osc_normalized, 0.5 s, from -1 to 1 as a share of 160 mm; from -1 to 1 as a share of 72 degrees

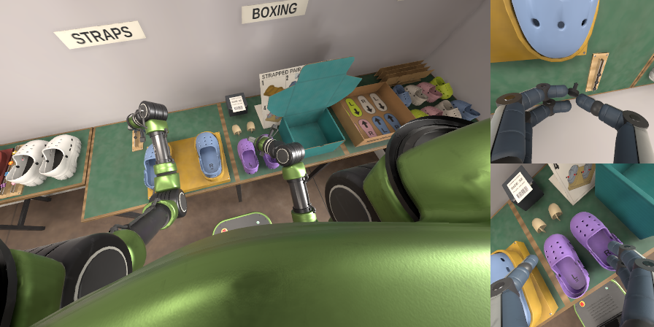R 447 -187 962, 54 -12 -84, -51 -84 -20, 105, tips 0 -62 145, 12 60 147, -12 60 147. L 657 331 955, 34 23 -91, 6 96 27, 7, tips 0 14 130, 12 -14 131, -12 -8 130. Base. Camera 90 -15 1620, 39 -10 -92, -25 -97 0

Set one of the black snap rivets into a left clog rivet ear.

[0.000, -0.003, 0.000, 0.000, 0.000, 0.000, -0.67, 0.000, 0.000, 0.000, 0.000, 0.000, 0.000, 0.000, 0.000, 0.000, -0.669, -0.475, -0.114, 0.402, 0.278, -0.272, 0.90, 0.000, 0.000, 0.000, 0.000, 0.000, 0.000, 0.000, 0.000, 0.000, 0.000, 0.000, 0.000]
